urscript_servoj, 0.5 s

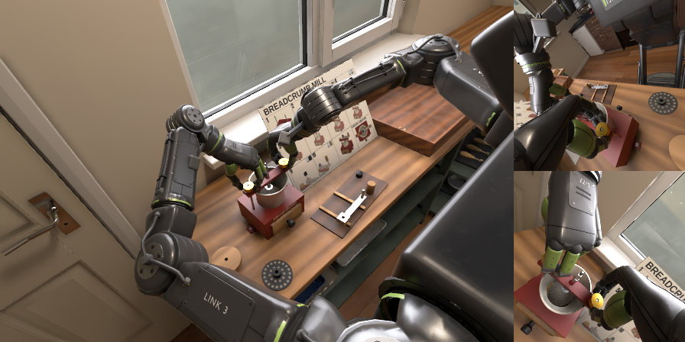R joints 94 32 -93 113 57 -78 77, 493 -60 178, 0 -1 -100, 99 14 0, 21, tips 14 28 124, 24 64 125, 6 64 125, -10 43 56, -22 41 51. L joints 76 20 -61 67 105 -100 -77, 494 65 178, 1 0 -100, 60 80 0, 21, tips 15 -28 124, 24 -64 125, 6 -64 126, -10 -42 56, -22 -41 51. Torso joints 427. Base. Camera 63 296 682, 62 -38 -69, -62 -77 -13
servoj([1.6431, 0.5654, -1.6262, 1.9643, 0.9905, -1.3573, 1.3365]) # right
rq_move(199) # right
set_thumb([0.014, 0.028, 0.124]) # right
set_index([0.024, 0.064, 0.125]) # right
set_middle([0.006, 0.064, 0.125]) # right
set_ring([-0.010, 0.043, 0.056]) # right
set_little([-0.022, 0.041, 0.051]) # right
servoj([1.3247, 0.3469, -1.0618, 1.1756, 1.8301, -1.7520, -1.3466]) # left
rq_move(199) # left
set_thumb([0.015, -0.028, 0.124]) # left
set_index([0.024, -0.064, 0.125]) # left
set_middle([0.006, -0.064, 0.126]) # left
set_ring([-0.010, -0.042, 0.056]) # left
set_little([-0.022, -0.041, 0.051]) # left
set_torso([0.427])
set_base([0.000, 0.000, 0.0000])

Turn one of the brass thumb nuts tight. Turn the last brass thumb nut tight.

servoj([1.6453, 0.5237, -1.6329, 1.9579, 0.9701, -1.4520, 1.4911]) # right
rq_move(238) # right
set_thumb([0.016, 0.039, 0.121]) # right
set_index([0.023, 0.059, 0.123]) # right
set_middle([0.006, 0.059, 0.123]) # right
set_ring([-0.011, 0.044, 0.055]) # right
set_little([-0.021, 0.041, 0.051]) # right
servoj([1.3453, 0.2996, -1.0781, 1.0991, 1.8375, -1.8359, -1.4904]) # left
rq_move(239) # left
set_thumb([0.013, -0.035, 0.122]) # left
set_index([0.023, -0.061, 0.125]) # left
set_middle([0.006, -0.059, 0.124]) # left
set_ring([-0.011, -0.043, 0.056]) # left
set_little([-0.022, -0.042, 0.051]) # left
set_torso([0.429])
set_base([0.000, 0.000, -0.0002])
